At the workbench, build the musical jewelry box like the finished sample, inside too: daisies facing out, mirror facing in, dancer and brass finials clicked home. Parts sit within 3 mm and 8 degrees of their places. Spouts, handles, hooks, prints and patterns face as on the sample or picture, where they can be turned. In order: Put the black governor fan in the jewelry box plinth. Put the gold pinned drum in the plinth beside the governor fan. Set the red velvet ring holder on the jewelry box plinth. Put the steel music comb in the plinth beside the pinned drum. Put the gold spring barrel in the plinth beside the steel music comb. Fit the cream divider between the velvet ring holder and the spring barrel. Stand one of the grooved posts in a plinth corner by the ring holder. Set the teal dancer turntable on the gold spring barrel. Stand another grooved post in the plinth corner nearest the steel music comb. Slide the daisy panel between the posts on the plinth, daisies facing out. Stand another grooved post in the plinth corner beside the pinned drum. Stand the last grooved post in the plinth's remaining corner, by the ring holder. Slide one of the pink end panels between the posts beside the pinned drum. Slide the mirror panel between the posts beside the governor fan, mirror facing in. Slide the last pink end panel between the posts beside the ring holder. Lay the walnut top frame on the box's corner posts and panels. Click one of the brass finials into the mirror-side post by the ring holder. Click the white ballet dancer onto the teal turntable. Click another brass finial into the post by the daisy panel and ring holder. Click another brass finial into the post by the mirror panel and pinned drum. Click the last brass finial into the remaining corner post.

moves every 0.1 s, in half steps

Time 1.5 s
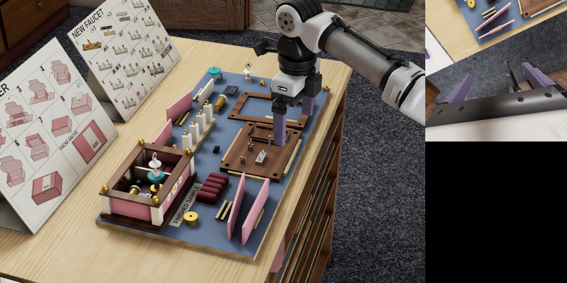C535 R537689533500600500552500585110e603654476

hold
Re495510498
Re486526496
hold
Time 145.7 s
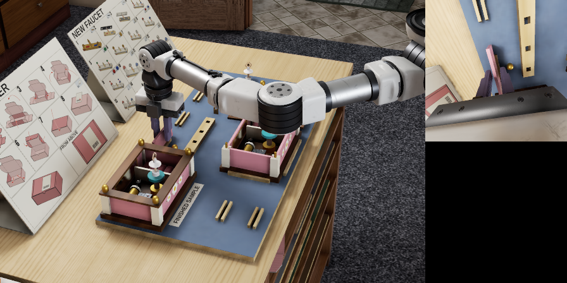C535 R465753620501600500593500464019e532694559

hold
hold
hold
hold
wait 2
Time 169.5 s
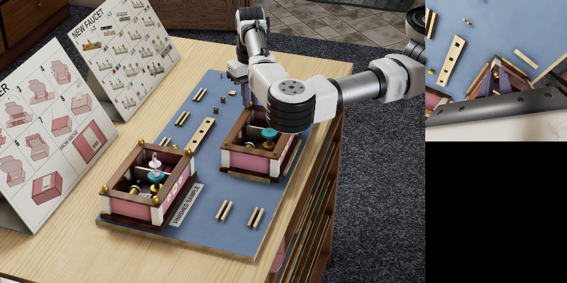C535 R521741638501600499588500547014e536687549

R500512500
R500514500
R500520500
R500522500
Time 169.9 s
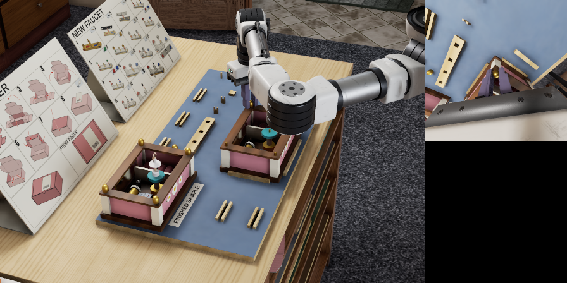C535 R522742638500600500588500547014e536687549

R498502500
hold
hold
hold
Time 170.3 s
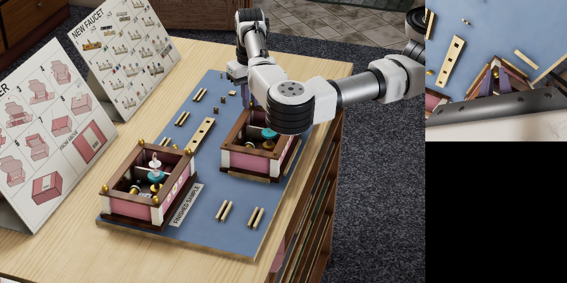C535 R521742639501600499588499547014e536688550

hold
hold
R500500500
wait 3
R500500500500500500510
R500500500500500500508
hold
hold
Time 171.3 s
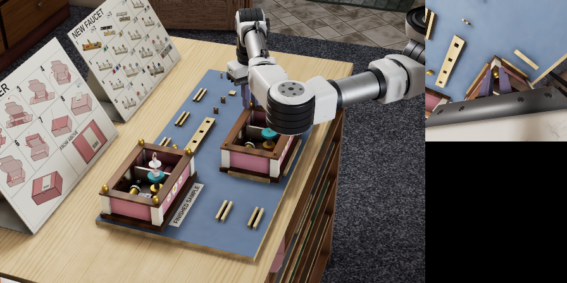C535 R521742639501600500588500547014e536688549

hold
hold
hold
R500494500
R500484500500500500520
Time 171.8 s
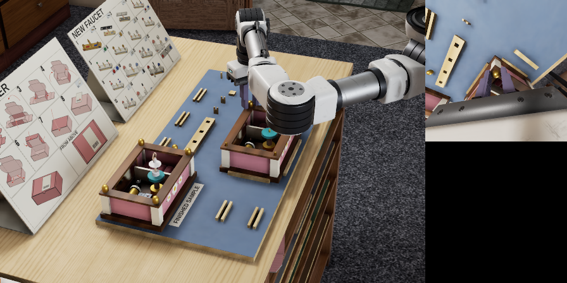C535 R521741639501600499588500547022e536687549

R499472506
R499462518
R501468544
R502484573500502500500
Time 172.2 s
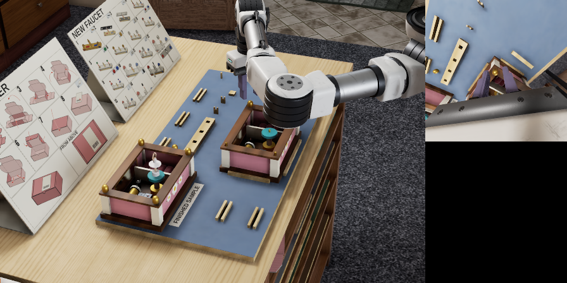C535 R521735642501600500588500547036e534685553

R502498599e466488591
R502502615500502502500
R503502621
R504504623
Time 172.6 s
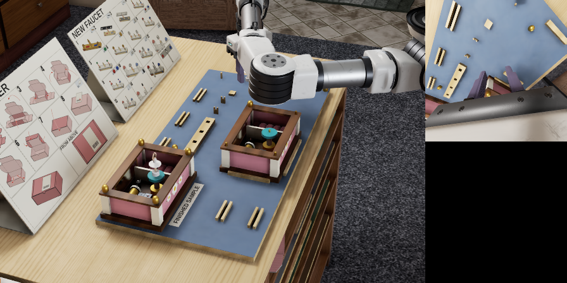C535 R522735664500600499589500545042e528683574

R504504623500502500500e487500622
R504504625e497494618
R503504619502502502500e503494619
R502506613502502502500e510502610
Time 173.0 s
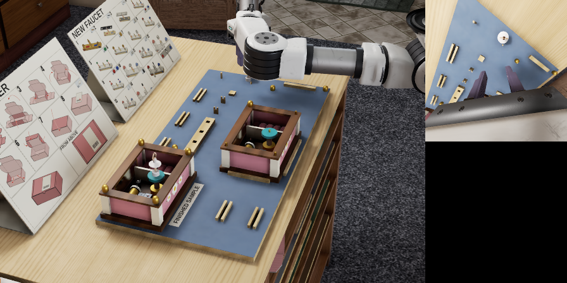C535 R523736688500600499589500545042e527683598

R502514589e512502585
R501532559e510518559
R499534529e506518527
R498524512
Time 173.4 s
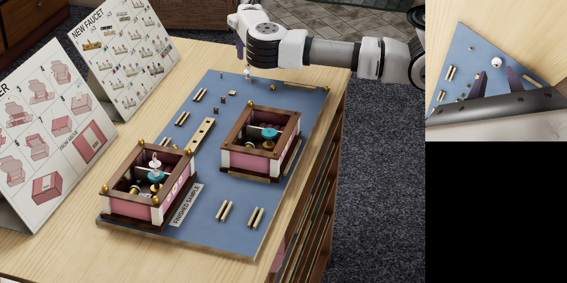C535 R523740702500600499590500544042e529685611

R500516502
hold
hold
hold
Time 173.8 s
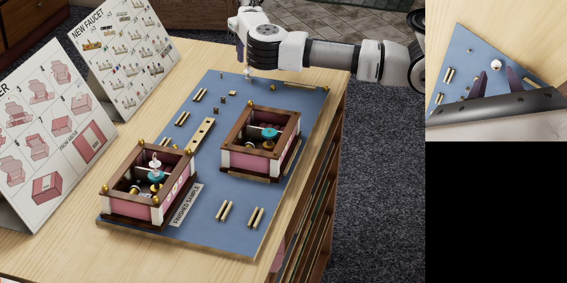C535 R523742702500600500590500544042e529686611

hold
R500506500
R500512500
R500524500
R500532500
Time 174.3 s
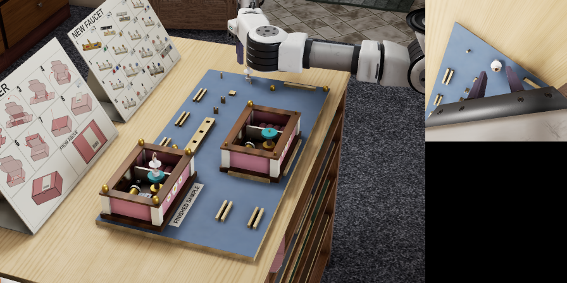C535 R523743702500600500590500544042e529687611

R500540500
R500540500
R500536500
R500528500
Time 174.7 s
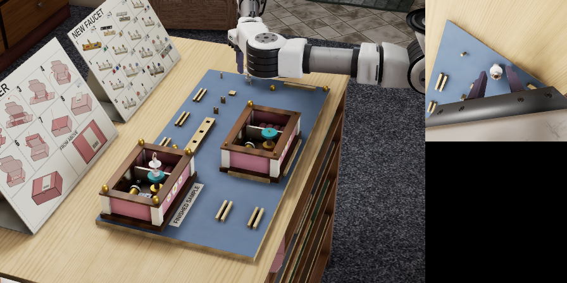C535 R523751702500600500590500544042e529691611

R500520500
R500510500
R500504500
hold
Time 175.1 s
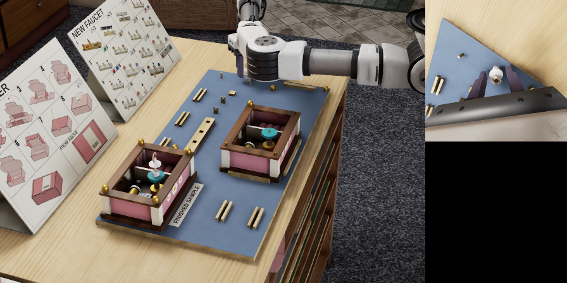C535 R523755702500600500590500544042e529693611

R500500500500500500477
R500500500
hold
hold
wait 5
